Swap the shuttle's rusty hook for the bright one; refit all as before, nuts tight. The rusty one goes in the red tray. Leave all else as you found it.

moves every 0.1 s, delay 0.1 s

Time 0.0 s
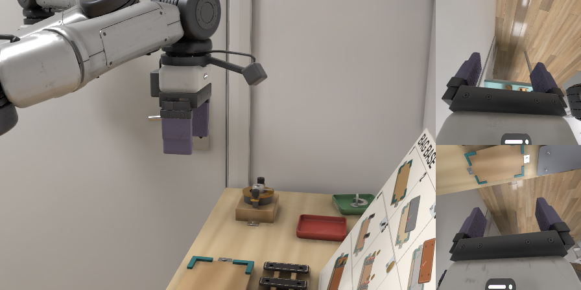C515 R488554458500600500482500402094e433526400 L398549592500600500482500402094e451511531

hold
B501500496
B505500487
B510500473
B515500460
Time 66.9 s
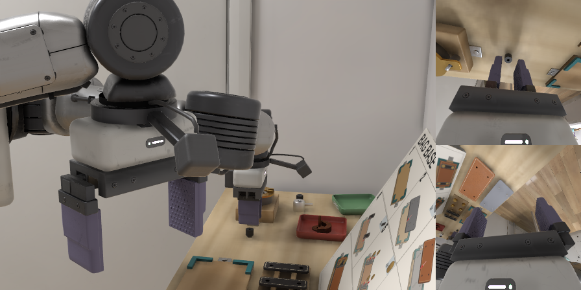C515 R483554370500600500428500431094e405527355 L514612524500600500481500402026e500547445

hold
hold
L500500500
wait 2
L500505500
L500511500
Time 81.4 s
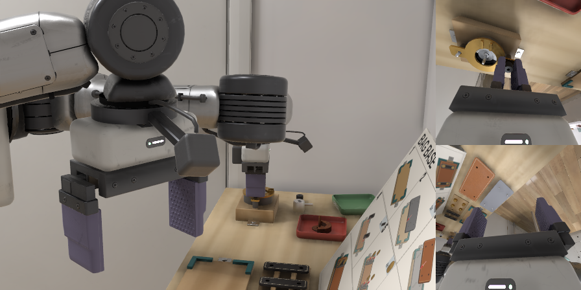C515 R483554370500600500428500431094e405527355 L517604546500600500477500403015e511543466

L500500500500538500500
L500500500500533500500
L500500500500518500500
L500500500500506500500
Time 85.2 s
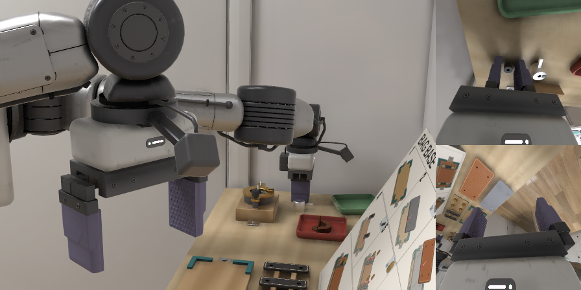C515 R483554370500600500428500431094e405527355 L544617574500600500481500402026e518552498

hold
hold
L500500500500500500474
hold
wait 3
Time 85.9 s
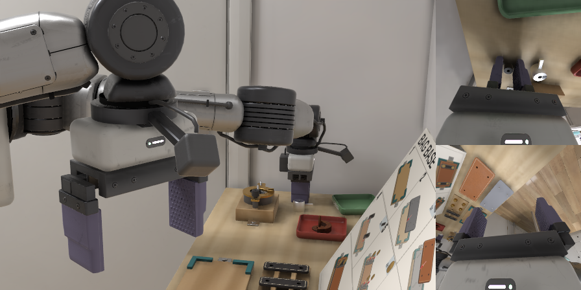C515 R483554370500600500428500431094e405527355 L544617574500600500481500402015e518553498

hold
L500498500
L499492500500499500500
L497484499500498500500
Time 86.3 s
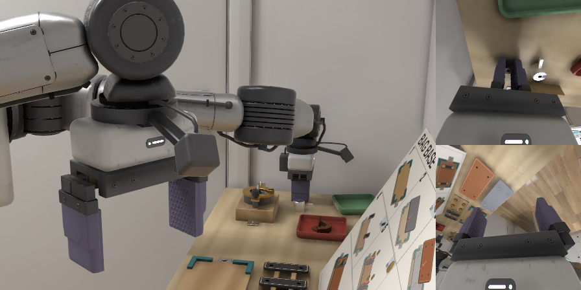C515 R483554370500600500428500431094e405527355 L544616574500600500482500402014e518552498

L491476497500494500500e500491491
L484471495500489500500
L478473493500485500500
L475478492499483500500
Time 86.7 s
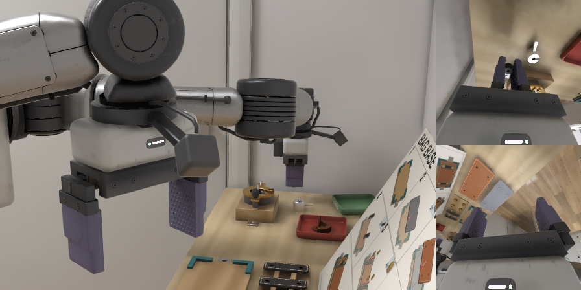C515 R483554370500600500428500431094e405527355 L538605572501600500496500400014e518547493

L474481492499482501500
L474482493500482501500
L474484493500483501500
L476487493500484500500
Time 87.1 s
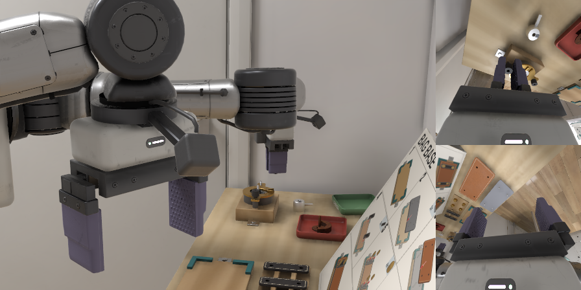C515 R483554370500600500428500431094e405527355 L527597568500600500522500402014e517542488

L481499494500487500500
L488510496500491500500
L494513499
L498510500
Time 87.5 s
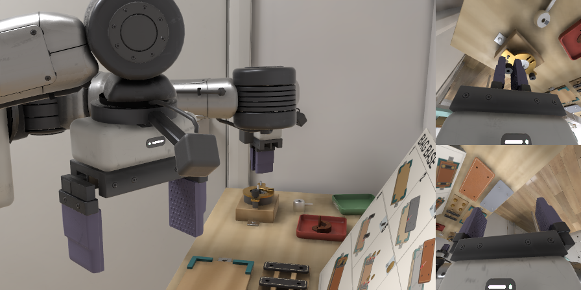C515 R483554370500600500428500431094e405527355 L521599567501600500535500406014e517543486

L500508500
L500507500
hold
hold
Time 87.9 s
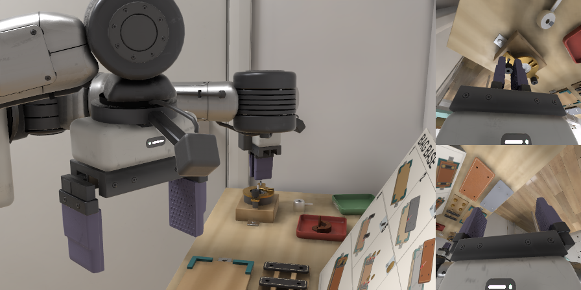C515 R483554370500600500428500431094e405527355 L521602567500600500535500406014e517544486

hold
L501500500
L501501500
L501502500
L501504500
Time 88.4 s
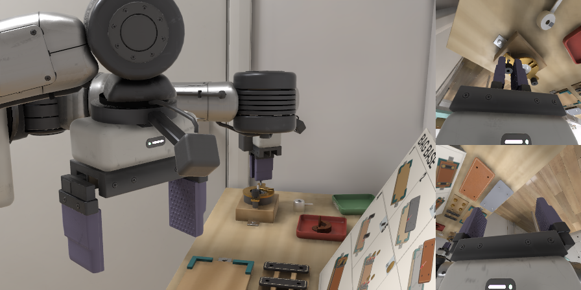C515 R483554370500600500428500431094e405527355 L521602567500600500535500406014e517544486

L500505500
L500506500
L500505500
hold
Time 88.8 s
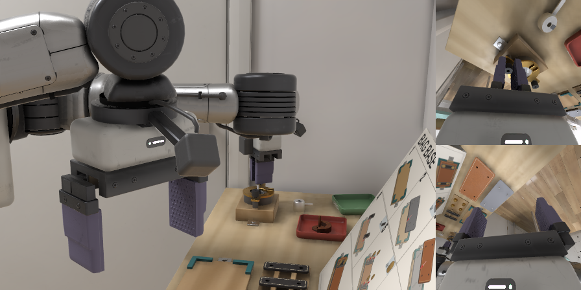C515 R483554370500600500428500431094e405527355 L522604567500600500535500406014e517545486

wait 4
L500501499499500500510
L500501499499500500504
hold
hold
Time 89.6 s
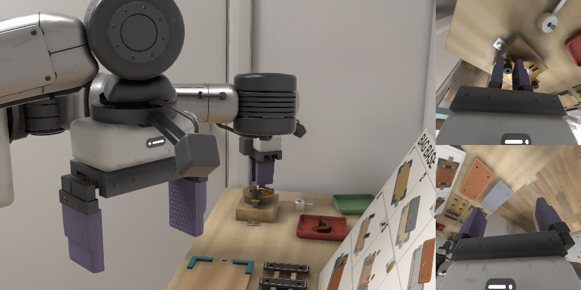C515 R483554370500600500428500431094e405527355 L522605567500600500535500406024e517545486

hold
L500499498
L504499498
L511499501
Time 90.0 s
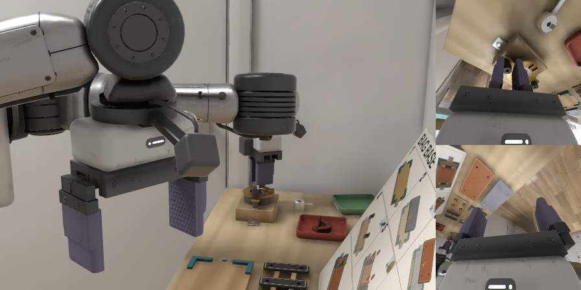C515 R483554370500600500428500431094e405527355 L522605566500600500535500406019e517545486

L513499505500500500500
L508499507
L498500504
L488500499
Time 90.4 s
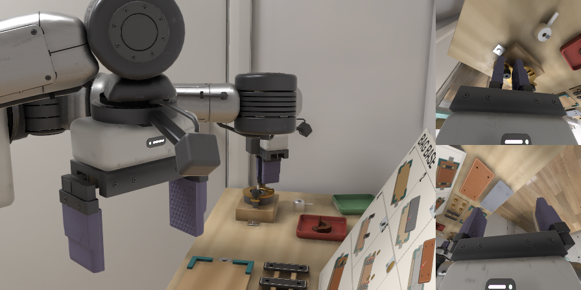C515 R483554370500600500428500431094e405527355 L525604568500600500535500406019e518545488

L482500495
L481500495
L486500494
L493500493
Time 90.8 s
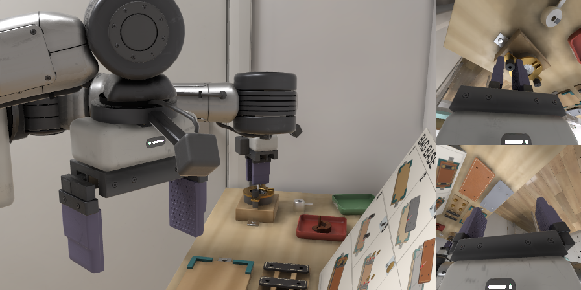C515 R483554370500600500428500431094e405527355 L518604566501600500535500406018e517545485

L503500495
L512500501
L518500505
L521500505
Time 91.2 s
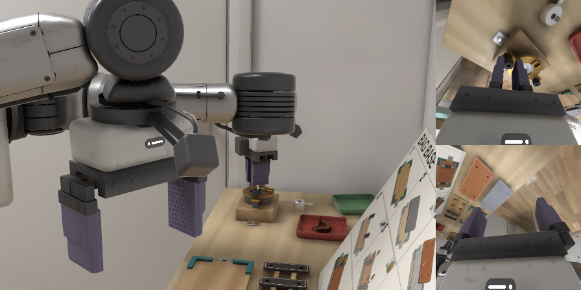C515 R483555370500600500428500431094e405527355 L521604566500600500535500406019e517545486

L516500505
L507500506
L497500504
L488500500
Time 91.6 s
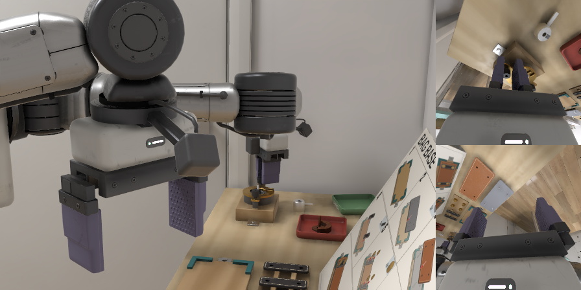C515 R483554370500600500428500431094e405527355 L525604568500600500535500406019e518545488

L483500496
L480500495
L485500494e499504493
L493500493e499505491
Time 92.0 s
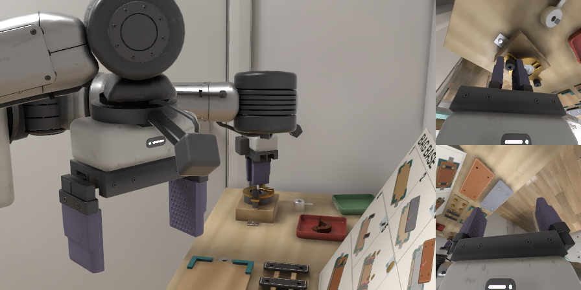C515 R483554370500600500428500431094e405527355 L518604566501600500535499406019e517545485

L503500496e499500496
L512500500e500500500
L518500504
L520500505
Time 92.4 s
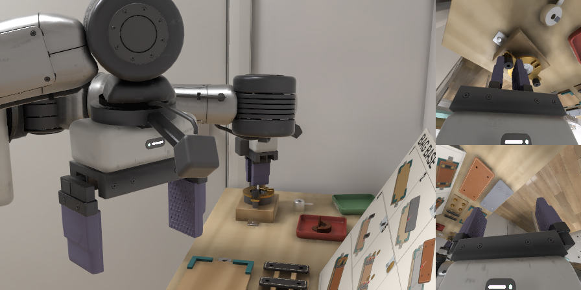C515 R483555370500600500428500431094e405527355 L521604566500600500535500406019e517546485

L517500504
hold
hold
hold
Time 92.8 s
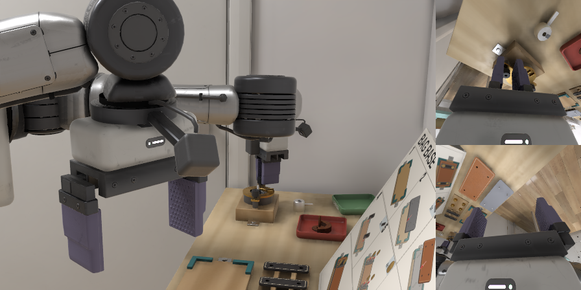C515 R483554370500600500428500431094e405527355 L525605568500600500535500406019e517546487

L501499502
L498499504
L492500502
L485500497
